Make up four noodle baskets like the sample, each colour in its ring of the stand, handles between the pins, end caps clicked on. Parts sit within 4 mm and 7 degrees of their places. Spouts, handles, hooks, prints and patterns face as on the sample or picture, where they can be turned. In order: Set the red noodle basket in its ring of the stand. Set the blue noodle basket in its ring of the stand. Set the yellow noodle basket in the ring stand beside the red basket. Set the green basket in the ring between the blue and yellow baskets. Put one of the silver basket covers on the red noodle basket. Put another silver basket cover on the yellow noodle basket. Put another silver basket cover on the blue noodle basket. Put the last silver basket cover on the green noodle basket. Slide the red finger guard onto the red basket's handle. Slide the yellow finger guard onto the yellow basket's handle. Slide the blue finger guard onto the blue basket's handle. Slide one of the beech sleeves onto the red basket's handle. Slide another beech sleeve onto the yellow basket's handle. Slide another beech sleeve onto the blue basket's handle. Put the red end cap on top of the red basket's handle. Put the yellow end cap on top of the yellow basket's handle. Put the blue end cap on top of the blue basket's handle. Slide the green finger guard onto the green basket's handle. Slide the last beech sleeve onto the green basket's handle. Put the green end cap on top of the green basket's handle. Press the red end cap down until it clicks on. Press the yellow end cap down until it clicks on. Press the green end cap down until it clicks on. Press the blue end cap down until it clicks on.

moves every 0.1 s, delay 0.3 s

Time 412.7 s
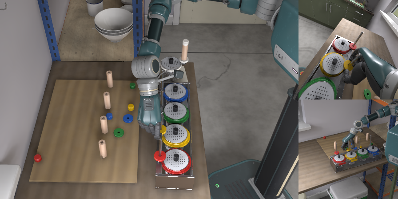C547 R511734434525597499487502401019t517523606i517570608m506543568r490541560l479540554e521658532

R501501500t500498500i500502500
R501500500t500498500i500502500
R501499500t500497500i500502500
R502497499t499496500i499505500m500500501r500500501l500500501
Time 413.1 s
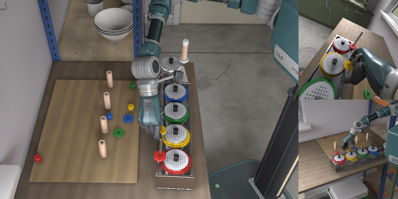C547 R511735434525597499487502401021t517521607i517572608m506543568r490541560l479540554e521658532

R502497499m500500503r500500502l500499502
Rm500500504r500499503l500499504
R501496500m500500504r500499503l501499503
R501487500m500500503r500500502l501499502
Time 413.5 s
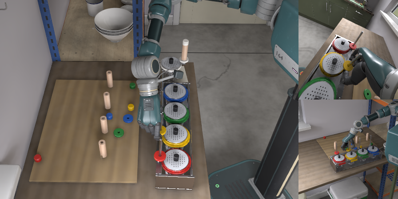C547 R511734434525597499487502401027t516517607i516576608m506543569r490540561l478540555e521658532

R502476500r500500502l500500502
R502466499l500500501
R502459499e502481504
R502456499r500501501e503478505
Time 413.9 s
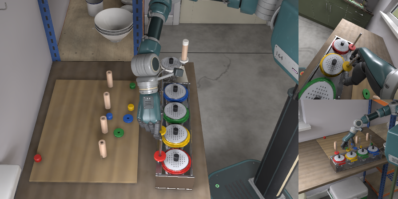C547 R511730434525597498486502401028t516517607i516577608m506543574r490540565l479539559e521656533

R502457501
R497467505500504500500
R491479512500509500500
R483496522500517500500
